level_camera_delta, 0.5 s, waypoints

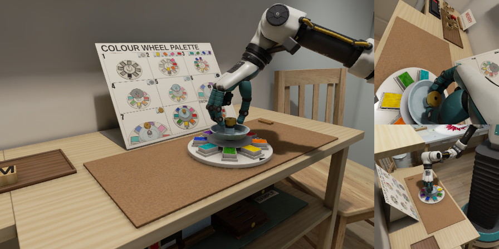R 102 169 601, 0 100 1, -97 1 -23, 34, tips 15 22 125, 23 71 126, 7 71 125, -10 41 66, -22 40 59. Base. Camera 256, 0 29 96, 100 1 0

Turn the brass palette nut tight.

R500500500498406500499t500500500i500500500m500499500r500500500l500500500 B500500500
